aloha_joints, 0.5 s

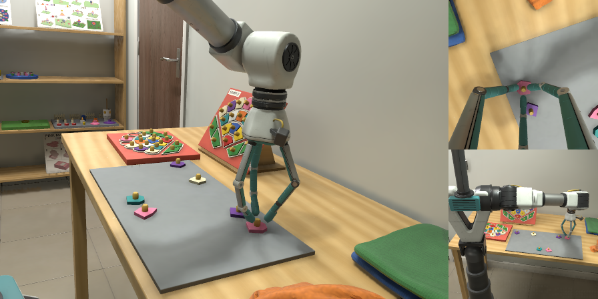R joints 53 80 -81 86 85 -62 -113, 430 -638 818, 0 0 -100, -51 86 0, 22, tips 0 -18 199, 15 8 199, -15 9 199. Torso joints 449. Base. Camera -68 -1098 1125, 63 73 -26, 76 -64 6
[0.924, 1.392, -1.408, 1.509, 1.475, -1.081, -1.972, 0.13, 0.000, -0.018, 0.199, 0.015, 0.008, 0.199, -0.015, 0.009, 0.199, 0.449, 0.000, 0.000, 0.000]

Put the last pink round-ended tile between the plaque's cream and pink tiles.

[0.908, 1.377, -1.413, 1.490, 1.474, -1.060, -1.975, 0.13, 0.000, -0.018, 0.199, 0.015, 0.008, 0.199, -0.015, 0.009, 0.199, 0.449, 0.000, 0.000, 0.000]
